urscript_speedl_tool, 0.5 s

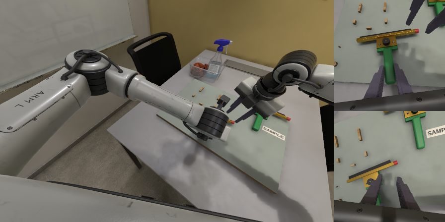R 288 396 305, -1 97 22, 51 20 -84, 40. L 165 449 268, 24 86 45, 87 1 -48, 27. Base. Camera 525, 0 77 64, 100 0 0

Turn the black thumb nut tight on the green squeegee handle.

speedl(in_tool([0.037, 0.051, -0.034, 0.15, 0.07, -0.01]), a=5) # right
rq_move(175) # right
speedl(in_tool([0.052, 0.001, -0.034, 0.00, -0.42, 0.01]), a=5) # left
rq_move(221) # left
set_base([0.000, 0.000, 0.000])
